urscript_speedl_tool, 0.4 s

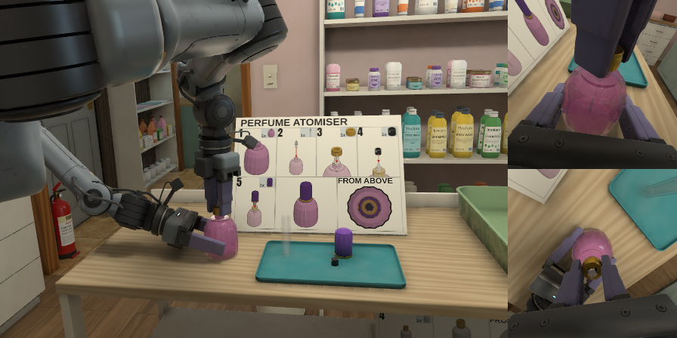R -86 311 915, 0 100 0, 72 0 -69, 28. L -82 386 914, 94 31 -12, -12 0 -99, 75. Base. Camera 420, -1 24 97, 100 4 0

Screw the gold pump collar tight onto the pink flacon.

speedl(in_tool([0.000, 0.000, 0.000, 0.00, 0.01, 2.08]), a=5) # right
rq_move(255) # right
speedl(in_tool([0.000, 0.000, 0.000, 0.00, 0.00, 0.00]), a=5) # left
rq_move(79) # left
set_base([0.000, 0.000, 0.000])
